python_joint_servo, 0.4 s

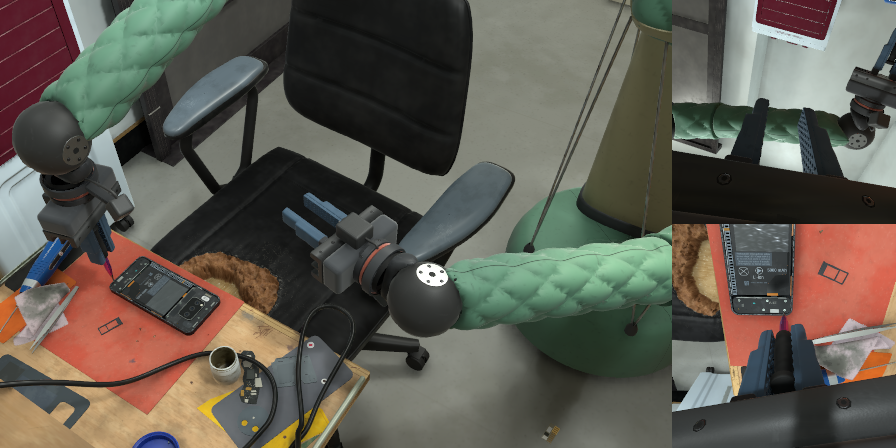R joints 87 42 -107 42 103 -76 74, 993 -627 92, 0 1 -100, 97 25 0, 15. L joints 50 -7 -45 59 113 -60 -79, 842 -376 180, -20 -98 0, 98 -20 0, 28. Torso joints 632. Camera 1323 -9 817, -56 -37 -74, -54 84 -1
right.servo_j([1.526, 0.731, -1.868, 0.733, 1.797, -1.320, 1.298])
right.gripper.move(0.015)
left.servo_j([0.866, -0.117, -0.782, 1.036, 1.980, -1.044, -1.371])
left.gripper.move(0.028)
torso.move(0.632)

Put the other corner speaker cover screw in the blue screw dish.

right.servo_j([1.538, 0.723, -1.903, 0.725, 1.822, -1.311, 2.187])
right.gripper.move(0.000)
